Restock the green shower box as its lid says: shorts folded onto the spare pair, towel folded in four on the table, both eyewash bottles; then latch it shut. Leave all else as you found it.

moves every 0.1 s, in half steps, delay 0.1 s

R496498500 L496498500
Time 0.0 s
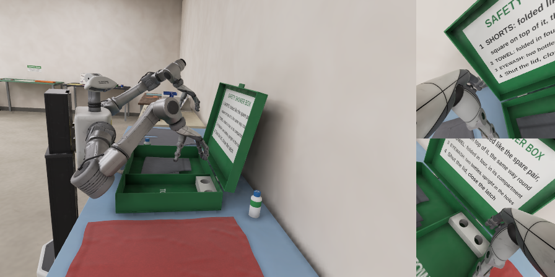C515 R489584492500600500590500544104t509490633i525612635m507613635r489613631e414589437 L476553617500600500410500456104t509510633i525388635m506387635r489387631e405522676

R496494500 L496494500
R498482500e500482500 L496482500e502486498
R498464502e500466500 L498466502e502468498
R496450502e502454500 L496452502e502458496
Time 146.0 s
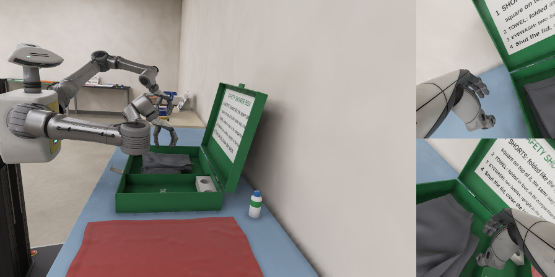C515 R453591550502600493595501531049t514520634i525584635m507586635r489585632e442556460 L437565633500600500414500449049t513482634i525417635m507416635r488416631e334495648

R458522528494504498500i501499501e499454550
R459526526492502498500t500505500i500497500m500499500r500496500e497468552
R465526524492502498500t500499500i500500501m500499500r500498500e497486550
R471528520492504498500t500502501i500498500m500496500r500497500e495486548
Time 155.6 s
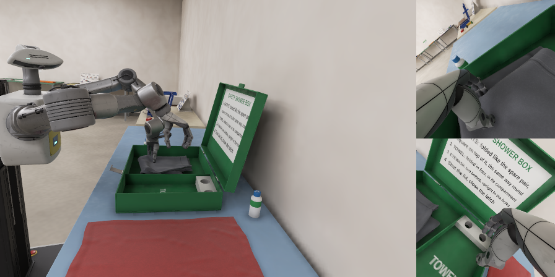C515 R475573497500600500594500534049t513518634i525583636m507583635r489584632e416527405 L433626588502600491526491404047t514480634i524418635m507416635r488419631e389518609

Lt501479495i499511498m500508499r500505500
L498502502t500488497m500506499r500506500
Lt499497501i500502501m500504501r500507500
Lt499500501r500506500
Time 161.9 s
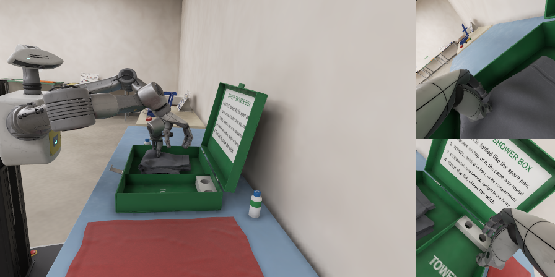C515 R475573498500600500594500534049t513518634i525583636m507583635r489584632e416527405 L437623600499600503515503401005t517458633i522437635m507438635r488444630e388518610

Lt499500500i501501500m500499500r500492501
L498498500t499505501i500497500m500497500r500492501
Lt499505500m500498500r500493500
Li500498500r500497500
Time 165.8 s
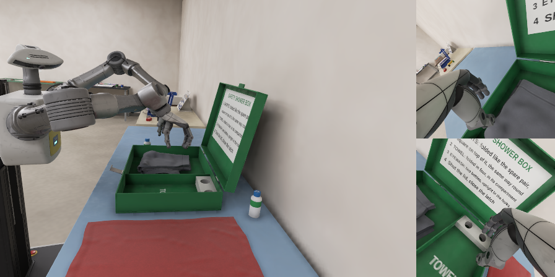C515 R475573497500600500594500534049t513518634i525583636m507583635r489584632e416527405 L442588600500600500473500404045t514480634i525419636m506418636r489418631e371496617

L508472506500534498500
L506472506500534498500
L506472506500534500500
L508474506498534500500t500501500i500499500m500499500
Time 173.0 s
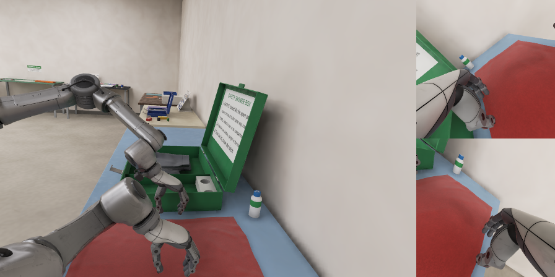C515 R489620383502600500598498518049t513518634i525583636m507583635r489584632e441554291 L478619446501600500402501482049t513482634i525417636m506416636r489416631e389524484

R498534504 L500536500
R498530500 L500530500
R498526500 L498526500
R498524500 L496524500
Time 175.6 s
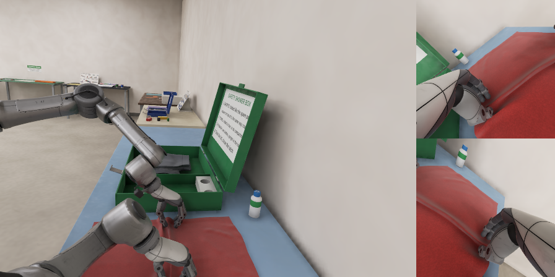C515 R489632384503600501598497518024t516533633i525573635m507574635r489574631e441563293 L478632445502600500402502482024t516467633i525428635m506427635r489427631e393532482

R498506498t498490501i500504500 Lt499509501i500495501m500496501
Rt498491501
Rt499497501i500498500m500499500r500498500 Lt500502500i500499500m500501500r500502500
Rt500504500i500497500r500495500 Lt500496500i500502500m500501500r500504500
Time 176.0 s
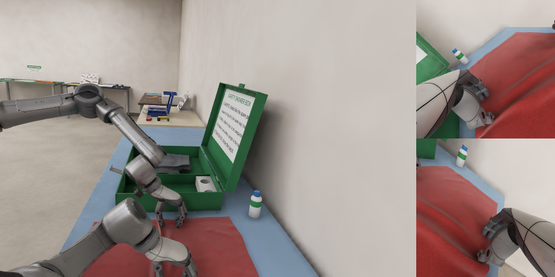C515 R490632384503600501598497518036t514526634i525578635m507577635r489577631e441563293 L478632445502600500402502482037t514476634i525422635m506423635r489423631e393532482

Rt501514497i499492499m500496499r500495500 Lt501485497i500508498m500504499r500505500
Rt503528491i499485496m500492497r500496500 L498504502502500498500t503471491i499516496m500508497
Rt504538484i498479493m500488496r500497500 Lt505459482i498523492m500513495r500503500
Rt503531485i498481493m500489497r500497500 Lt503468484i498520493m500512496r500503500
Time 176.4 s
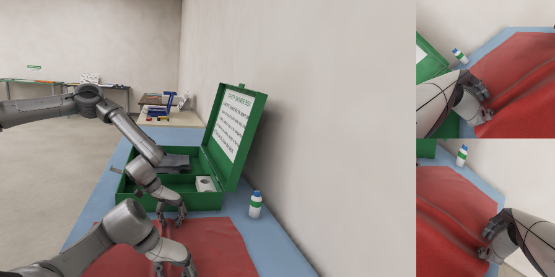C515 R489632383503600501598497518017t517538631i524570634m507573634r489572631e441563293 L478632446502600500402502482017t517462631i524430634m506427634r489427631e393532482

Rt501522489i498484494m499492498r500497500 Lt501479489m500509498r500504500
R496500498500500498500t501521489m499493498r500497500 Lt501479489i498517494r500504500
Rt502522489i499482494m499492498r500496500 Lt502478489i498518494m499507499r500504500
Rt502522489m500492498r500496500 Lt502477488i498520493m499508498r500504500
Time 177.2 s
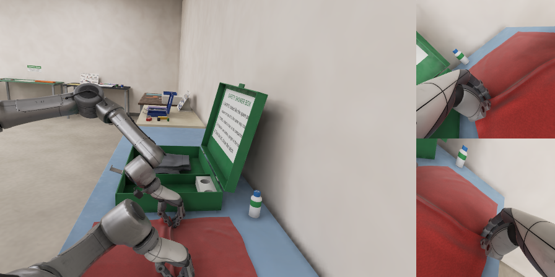C515 R489632383504600501598496518000t519550629i524566634m506565634r489564631e441564293 L478632446503600501402503482000t519450629i524435634m506437633r489437631e393532481

Rt503528484i498476490m500489495r500498500 Lt503472484i496523490m500510496r500502500
Rt503528484 Lt503472484m500511496r500502500
R498504500500500498500t503528483m499488495r500498500 Lt503471483i496524489r500502500
Rt503528483i492479491m499487495r500498500 L498502500500500498500t503471483i494523490m499511495r500502500
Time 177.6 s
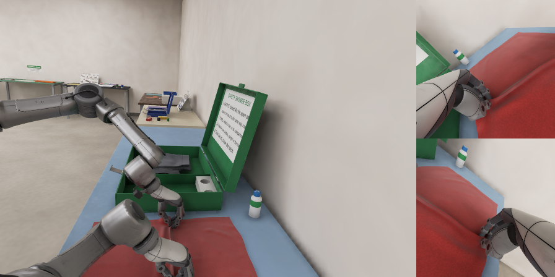C515 R489632383504600501598496518000t519551629i529563634m507565634r489562632e441564293 L478632445504600501402504482000t519449629i527437634m507438634r489439631e393532481

Rt503528483 Lt503471483m499512495
R498504498t503528483 L498502500500500500500t503470483r500502500
R498504496500502502500t503529483i497476489r500499500 Lt503470482i489519491
Rt503529483i498475489 Lt504469482i489520491m499513494r500502500
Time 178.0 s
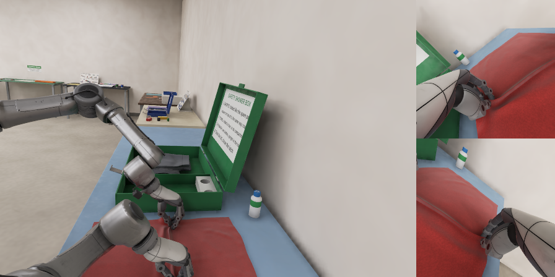C515 R489632384506600501598494519000t519551629i523565635m507563634r489560632e441564293 L478632445505600501402505482000t519449630i533440634m506438634r489441631e393532482

Rt503529483m499488495 Lt504469481m499514494
Rt503529483r500499500 Lt503470482i491523489
Rt503530482m499486494 Lt503471482i498527487
Rt503530482i491478490r500499500 Lt503471482i500528487
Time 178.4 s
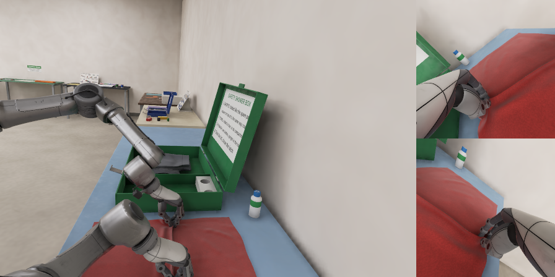C515 R489632383505600501598495518000t519551629i530562635m506564635r489560632e441564292 L478632445505600501402505482000t519448630i520435636m505440634r489443631e393532481

Rt503530482r500499500 Lt503471482
Rt503530482 Lt503470482i495528487r500501500
Rt503530482i495474488 Lt503470482
Rt503530482m500486494r500499500 L496502500t503470481
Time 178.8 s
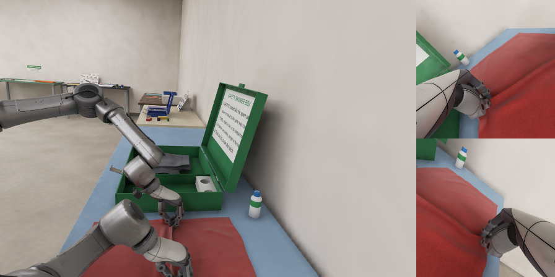C515 R489632384505600501598495518000t519552630i525565636m506563635r489558632e441564293 L478632445505600501402505482000t519447630i526436636m505440635r489444631e393532482

R500498498t503530482 L496496502t503470481m501513494
R500490498t504530481e502486502 L498486502t503470481
R498478498t504530481r500499500 L498476502t503470481e498486496
R498468498t504531481 L498468500t504470481r500501500
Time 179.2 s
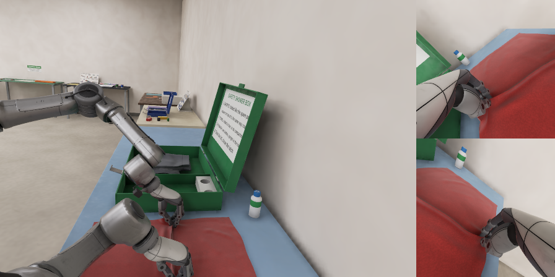C515 R490631383505600501598495518000t519552630i527565636m507563635r489558632e441563293 L478631446504600501402504482000t519447630i526436636m507440635r489444631e393531482

R496462500t504531481m499486493 L496462498t504470481
R496462500t504531481i494473487 L496462500t504470481i494529487
R498458500t504531481m499485493 L498458500t504470481
R500456500t504531481 L498456500t504470481
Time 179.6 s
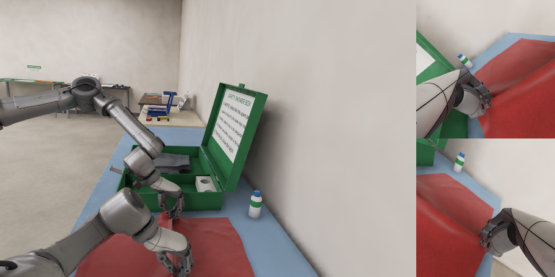C515 R489623383505600501598495518000t519552630i527565636m506563635r489557632e441558292 L478623446504600501402504482000t519447630i526436636m507440635r489445631e391526482

R498452498t504531481i494472487 L498452500t504469481
R496450498t504531481 L496450500t504469480m499513493
R498446500t504531481e500470502 L496448500t504469480
R498444500t504531480r500499500e500468502 L498446500500500498500t504469480
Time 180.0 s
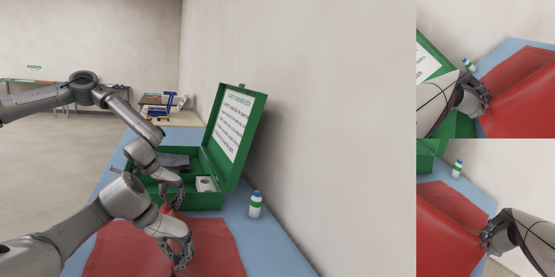C515 R489613383505600501598495518000t519552630i526565636m505563636r489557632e441553291 L478613445504600501402504482000t519447630i527436636m506440635r489445631e388521483

R498442500t504531480e498464500 L498444500t504469480
R498442500500500498500t504531480 L496440498t504469480e488476501
R498438500t504531480 L496438500t504469480
R500432500500500498500t504531480 L500434502500500498500t504469480
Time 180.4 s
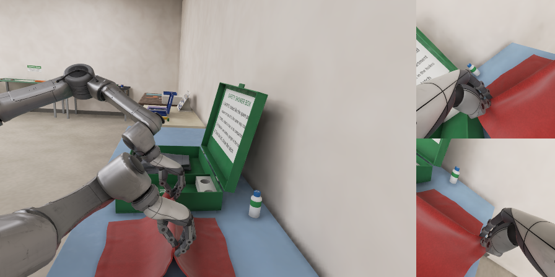C515 R490601383506600501598494518000t519552630i526565636m505563636r489556632e440545290 L478601445505600501402505482000t519447630i527436636m506440635r489445631e385515484

R500436500500500498500t504531480 L498438502502500498500t504469480
R502432502500500496500t504531480 L500432500502500496500t504469480
R502432502t504531480 L502430500t504469480
R502432500500500498500t504531480 L502432502500500498500t504469480
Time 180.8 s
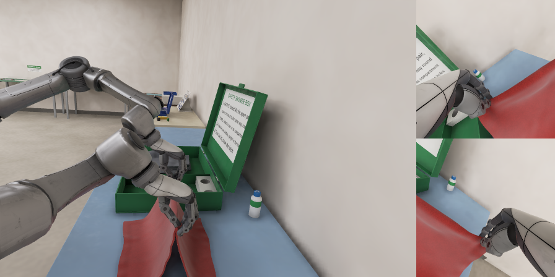C515 R490587383508600502598492518000t519552630i526565636m505563636r489556632e439538290 L479587446507600502402508482000t519447630i527436636m506440635r489445631e381509485

R504432502500500496500t504531480 L504434502500500498500t504469480
R504436502t504531480 L504436502500500496500t504469480
R504440502502500498500t504531480 L504440502t504469480
R506442502502500496500t504531480e496474508 L506444502500500496500t504469480
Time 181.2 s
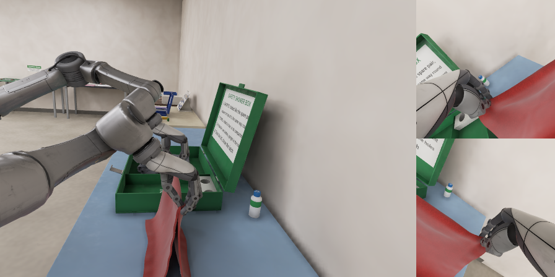C515 R491575383509600502598491518000t519552630i526565636m505563636r489556632e438532291 L480575446509600502402509482000t519447630i527436636m506440635r489445631e378505485

R514444503500500494500t504531480e497472512 L514446503502500494500t504469480
R522444505500500494500t504531480 L522444505502500494500t504469480
R532448506502500492500t504531480 L532446506502500494500t504469480
R543450508502500492500t504531480 L541452508502500492500t504469480e521504479
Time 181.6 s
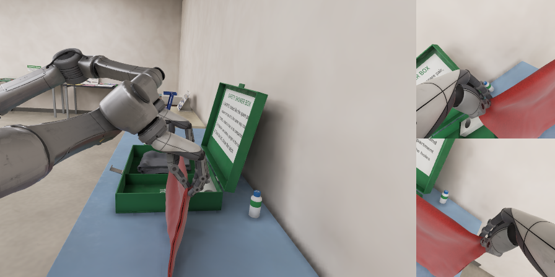C515 R495563384512599502598488518000t519552630i526565636m505563636r489556632e437526292 L484563447512599502402513482000t519447630i527436636m506440635r489445631e377502484

R547462507502500492500t504531480 L545462509502500492500t504469480e525508477
R545472509502500492500t504531480 L545472509502500492500t504469480
R543484510502500492500t504531481 L543486510502500492500t504469480
R541492508502500492500t504531481 L541494508502500492500t504469480
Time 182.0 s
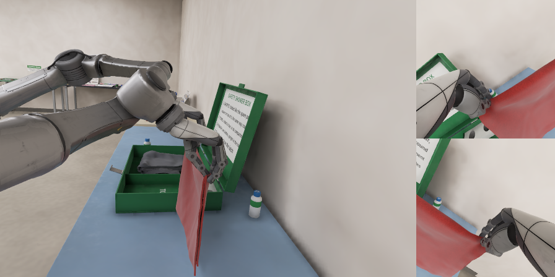C515 R506555386518598503597482518000t519552630i526565636m505563636r489556632e438524297 L495554449517598503403518482000t519447630i527436636m506440635r489445631e381503480

R539500508502500494500t504531480 L539498508502500492500t504469480
R536500506502500494500t504531480 L536500506t504469480
R535502508502500494500t504531480 L537500508502500494500t504469480
R535502508502500494500t504531481 L535504508502500494500t504469480
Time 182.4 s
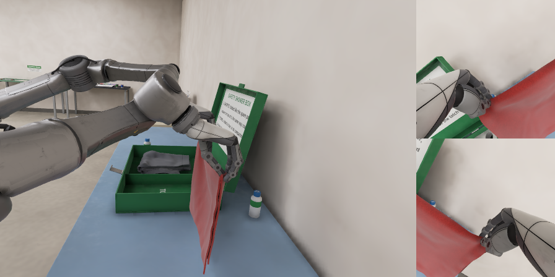C515 R515555388521598504596478518000t519553630i526565636m505563636r489556632e440526301 L504554450521598504404521482000t519447630i527436636m506440635r489445631e386507476

R532504506t504531481 L530504506500500494500t504469480
R528506504502500496500t504531480e505506520 L528506504500500494500t504469480
R524506505502500494500t504531480e505508518 L524506507t504469480
R520504503t504531480 L518504505502500496500t504469480
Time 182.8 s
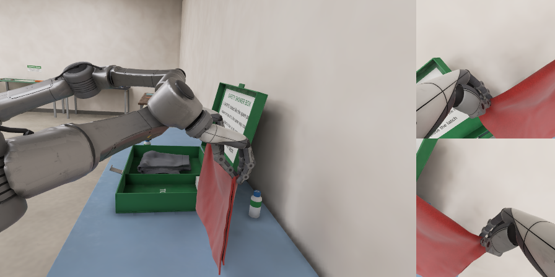C515 R523556389524597505595476518000t519553630i526565636m505563636r489556632e441528305 L512556452524597504405524483000t519447630i527436636m506440635r489445631e391513472

R512502503t504531480 L510502503t504469480
Rt504531480 Lt504469480
Rt504531480 Lt504469480
Rt504531481 Lt504469480
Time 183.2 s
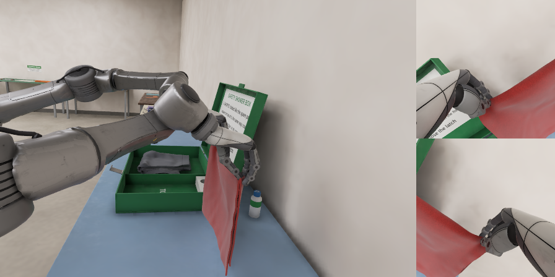C515 R526557390525597505595474518000t519553630i526565636m505563636r489556632e442529306 L514557452525597505405526483000t519447630i527436636m506440635r489445631e393515471

Rt504531481 Lt504469480
Rt504531480 Lt504469480
Rt504531480 Lt504469480
Rt504531480 L496498502t504469480
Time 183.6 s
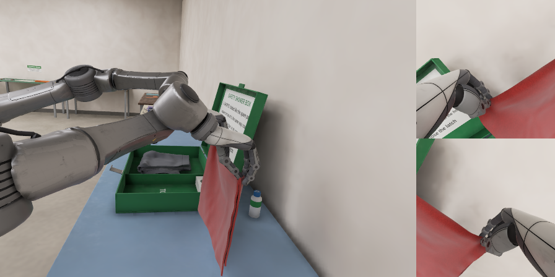C515 R526557390525597505595474518000t519553630i526565636m505563636r489556632e442529306 L514557452525597505405526483000t519447630i527436636m506440635r489445631e393515471

Rt504531480 Lt504469480
Rt504531480 Lt504469480
Rt504531480 L496498500t504469481
Rt504531480 Lt504469481
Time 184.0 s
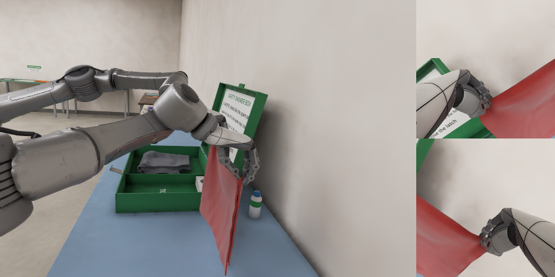C515 R526557390525597505595474518000t519553630i526565636m505563636r489556632e442529306 L514557452525597505405526483000t519447630i527436636m506440635r489445631e393515471

Rt504531480 Lt504469480m500514493
Rt504531480 Lt504469480
Rt504531480 Lt504469480
Rt504531480 Lt504469480r500501500
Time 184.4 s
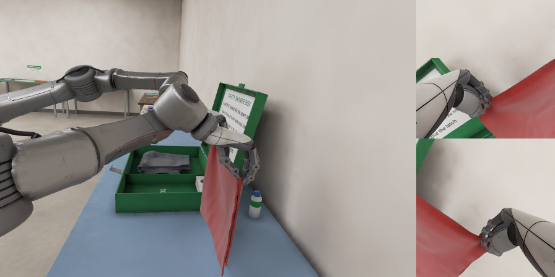C515 R526557390525597505595474518000t519553630i526565636m505563636r489556632e442529306 L514557452525597505405526483000t519447630i527436637m507440635r489445631e393515471

Rt504531480 Lt504469480
Rt504531480 Lt504469480
Rt504531480 Lt504469480
Rt504531480 Lt504469480
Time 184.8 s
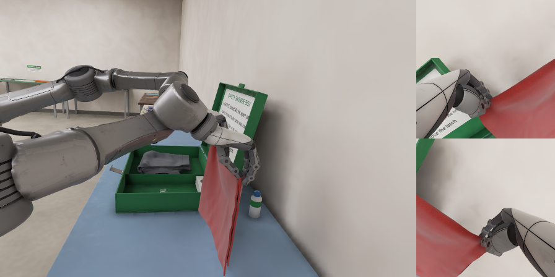C515 R526557390525597505595474518000t519553630i526565636m505563636r489556632e442529306 L514557452525597505405526483000t519447630i527436637m507440635r489446631e393515471

Rt504531480 Lt504469480
Rt504531480 Lt504469480
Rt504531480 Lt504469480
Rt504531480 Lt504469480
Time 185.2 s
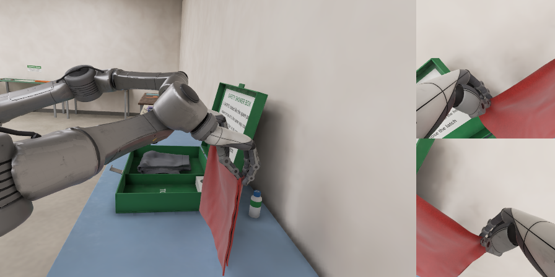C515 R526557390525597505595474518000t519553630i526565636m505563636r489556632e442529306 L514557452525597505405526483000t519447630i527436637m507440635r489446631e393515471

Rt504531480 Lt504469480
Rt504531480 Lt504469480
Rt504531480 Lt504469480
Rt504531480 Lt504469480
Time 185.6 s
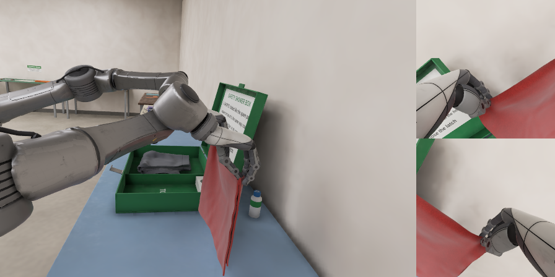C515 R526557390525597505595474518000t519553630i526565636m505563636r489556632e442529306 L514557452525597505405526483000t519447630i527436637m507440635r489446631e393515471

Rt504531480 Lt504469480
Rt504531480 Lt504469480
Rt504531480 Lt504469480
R496500498t504531480 L496500500t504469480
R496506498t504531480 L494506500t504469480
R494512500t504531480 L492512498t504469480
R492516500t504531480 L492516500t504469480
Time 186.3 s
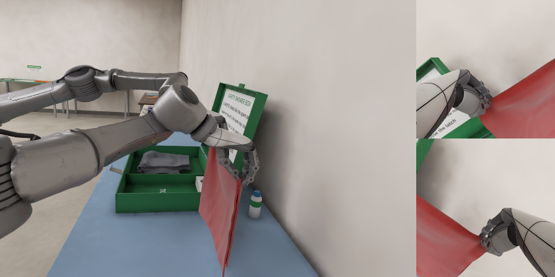C515 R525558390525597505595474518000t519553630i526565636m505563636r489556632e442529306 L514558452525597505405526483000t519447630i527436637m507440635r489446631e393515471

R492518498t504531480 L492520498t504469480
R492520498t504531480 L490522499t504469480
R490524499t504531480 L488522499t504469480
R488524499t504531480 L486522499t504469480
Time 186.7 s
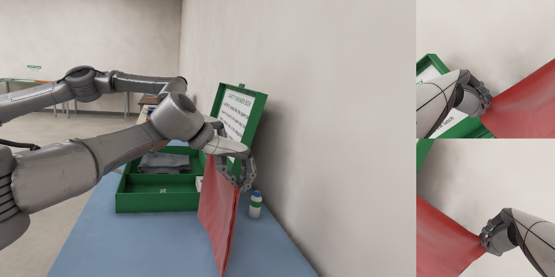C515 R524563389525597505595474518000t519553630i526565636m505563636r489556632e442532305 L513563452525597505405526483000t519447630i527436637m507440635r489446631e393516472

R486524499t504531480 L486524497t504469480
R484524497t504531480 L484524499t504469480
R482526495t504531480 L480526497t504469480
R480526497t504531480 L478526495t504469480
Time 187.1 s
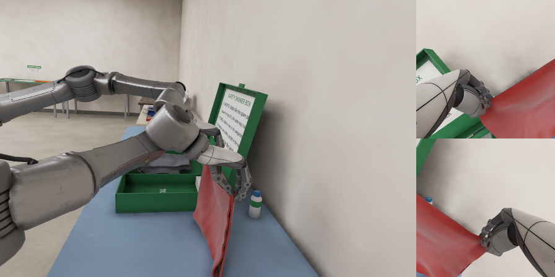C515 R522569389526597505595474518000t519553630i526565636m505563636r489556632e442535302 L510568452526597505405526483000t519447630i527436637m507440635r489446631e391516474

R478528495t504531480e502510496 L476526495t504469480
R474528496t504531480 L474528498t504469480
R470528496t504531480 L472528496t504469480
R470528496t504531480 L468530496t504469480e494494504
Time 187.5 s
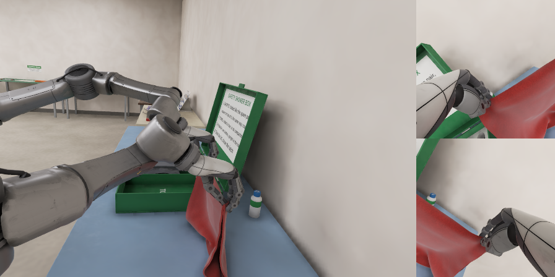C515 R517575388526597505595474518000t519553630i526565636m505563636r489556632e442537299 L506575451526596505405526483000t519447630i527436637m507440635r489446631e389514477

R468530494t504531480 L466530494t504469480
R466530494t504531480 L464528494t504469480
R464530494t504531480 L462528494t504469480
R461530492t504531480 L460530494t504469480
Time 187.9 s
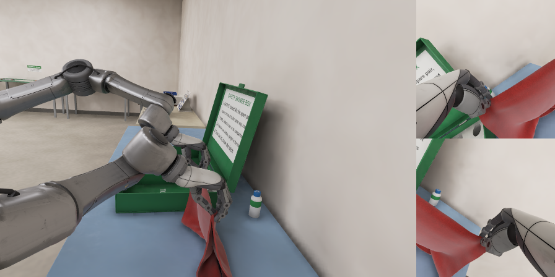C515 R510582387526596505595474517000t519553630i526565636m505563636r489556632e441540295 L499581450526596505405526483000t519447630i527436637m507440635r489446631e387511478

R459530492t504531480 L460532494t504469480
R457530492t504531480 L459530492t504469480
R457530492t504531480e497510488 L457530492t504469480
R459530492t504531480 L455530493t504469480
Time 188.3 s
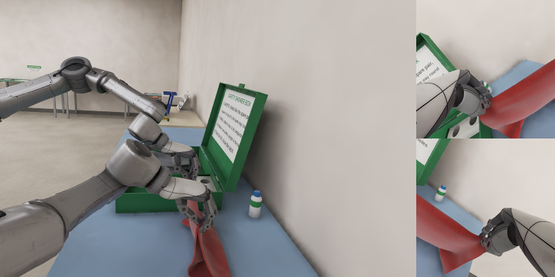C515 R502589385526596505595474517000t519553630i526565636m505563636r489556632e441544291 L491588448526596505405526483000t519447630i527436637m507440635r489446631e385509480

R459530492t504531480 L455532493t504469480
R460532494t504531480 L457532492t504469480
R460532494t504531480 L460532494t504469480
R459532492t504531480 L460532494t504469480
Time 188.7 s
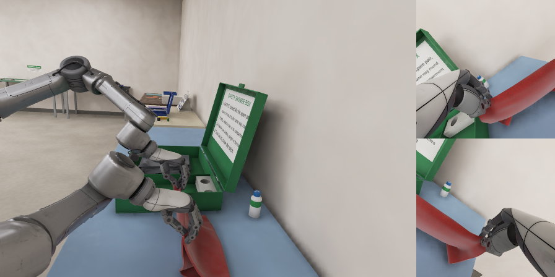C515 R494596384526596505595474517000t519553630i526565636m505563636r489556632e440547288 L482595446526596505405526483000t519447630i527436637m507440635r489446631e383509482

R460532494t504531480 L459532492t504469480
R460534494500500498500t504531480 L461532492t504469480
R462532494t504531480 L462532494t504469480e504512504
R461532492t504531480 L460534494500500498500t504469480e504516506
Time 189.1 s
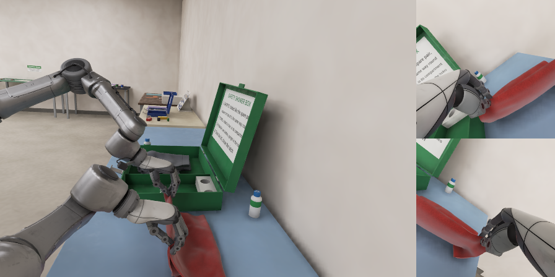C515 R485603382527596506595473517000t519553630i526565636m505563636r489556632e439552286 L474603445526597505405526483000t519447630i527436637m507440635r489446631e382510485

R462530494t504531480 L460532494t504469480
R462532494t504531480e500516500 L462530494t504469480
R462530494500500498500t504531480 L461530492502500500500t504469480
R461528492t504531480 L461530492t504469480
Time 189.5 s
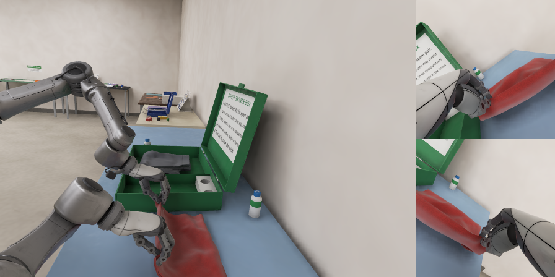C515 R478610381527596506595472517000t519553630i526565636m505563636r489556632e439556285 L466610444527596505405527483000t519447630i527436637m507440635r489446631e382513487

R461528492t504531480 L461528492t504469480
R464526494t504531480 L462526494500500498500t504469480
R464524494t504531480 L464524496t504469480
R464522494500500498500t504531480 L464524496t504469480
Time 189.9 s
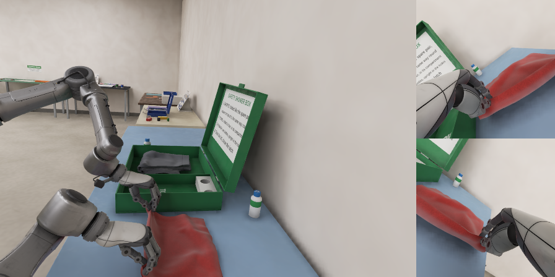C515 R470616380528596506594472517000t519553630i526565636m505563636r489556632e438561284 L459616442528596505406529483000t519447630i527436637m507440635r489446631e382517489

R464522494t504531480e500516506 L464522494t504469480
R466520494t504531480e498518504 L466520494t504469480
R468518494t504531480e498518504 L466518494500500498500t504469480
R468518494500500498500t504531480 L468518494t504469480
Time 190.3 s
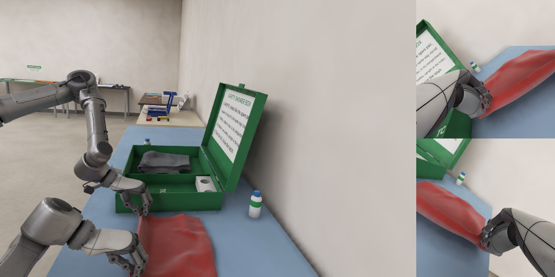C515 R463621378529596506594471517000t519553630i526565636m505563636r489556632e438565284 L451621441528596505406529483000t519447630i527436637m507440635r489446631e382521491

R468516496500500496500t504531480 L468516496502500498500t504469480
R470512496t504531480 L470512496502500496500t504469480
R472512494500500498500t504531480 L470512494t504469480
R472510494500500496500t504531480 L472512496502500498500t504469480e508514498
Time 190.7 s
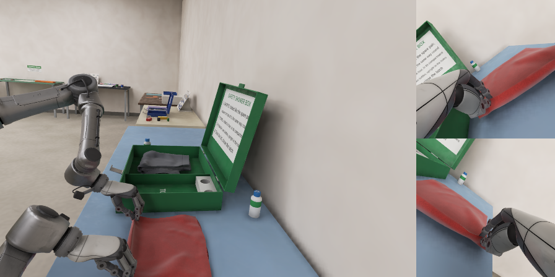C515 R457624377531595506593469517000t519553630i526565636m505563636r489556632e437570284 L445624440531595505407531483000t519447630i527436637m507440635r489446631e382525493

R474510496t504531480 L474512496502498498500t504469480e508512498
R476510495500500498500t504531480 L476508495500500496500t504469481e506514498
R478508497t504531480 L478506495500500496500t504469481
R480504497500502498500t504531480 L482504497t504469480
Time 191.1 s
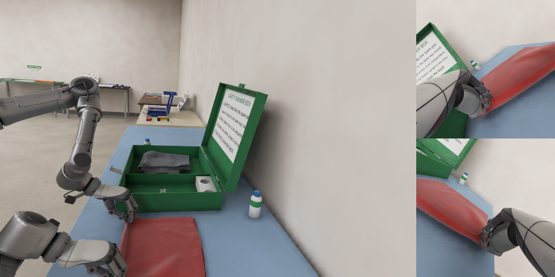C515 R452627376533594506593467517000t519553630i526565636m505563636r489556632e437574285 L440626439533594506407533483000t519447630i527436637m507440635r489446631e383527493

R484504497500502498500t504531480 L484506497t504469480i493530486
R492502498500500498500t504531480 Lt504469480
R496500500t504531480 L496500500t504469480
Rt504531480 Lt504469480
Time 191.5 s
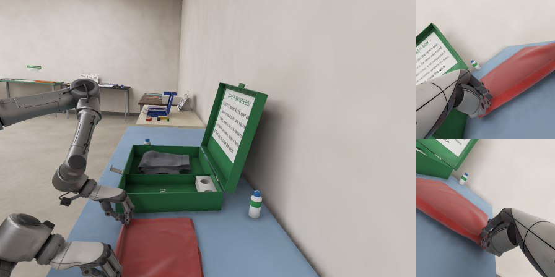C515 R449628376534594506592466517000t519553630i526565636m505563636r489556632e436576285 L438627438533594506408534483000t519447630i527436637m507440635r489446631e384529493

Rt504531480 Lt504469480
Rt503529481i494472487 Lt503470481i494529486m499514493
R498498500500500502500t501518490i496479491m501489495r500502500 Lt501482490i495522491m499510495r500498500
Rt498498500i497491497m501496498r500506500 L498498500500500502500t499501500i497510496m500503498r500494500
R498498500500500502500t497486503i497498499m501500499r500508500 L496498500t497515504i499502499m500497500r500491500
Rt497485504r500505500 L496498500500500502500i499503499m501499500r500494500
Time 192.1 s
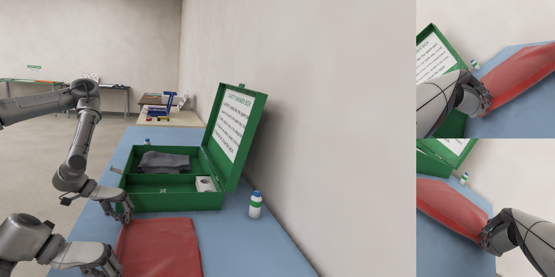C515 R449628376533594506593467517000t519551631i527565636m506563636r489558632e436576285 L438627438533594506407533483000t519448630i526436637m506440635r489444631e384528493

R496498500498500502500t497484503i499501499m500503499r500505500 L496500500t497519504i499500498m501495499r500494500
R494500498498500504500t499492501i500502500m500503500 L496500500498500502500t499508502i500499500m500498500r500498500
R494500498t499495500i500505500m500505500r500505500 L494500500498500504500t499505500i500495500m500495500r500495500
R494498500500500502500t500500499i500503501m500502501r500503500 L494498498t500499499i500497500m500498500r500498500
